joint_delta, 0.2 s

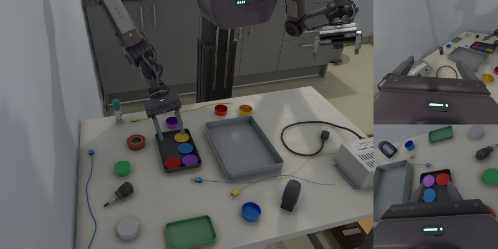R joints 56 104 -103 122 6 -16 -84, 424 -422 83, 75 3 -66, -11 -98 -17, 57. L joints -18 24 22 138 -60 -8 -150, 443 139 266, 69 -69 -22, -72 -62 -30, 110. Torso joints 740. Base. Camera 1104 -640 686, -73 29 -62, 37 93 -1

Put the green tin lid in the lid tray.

R495514496504533432516500 L501500499499500499500500 B500500500
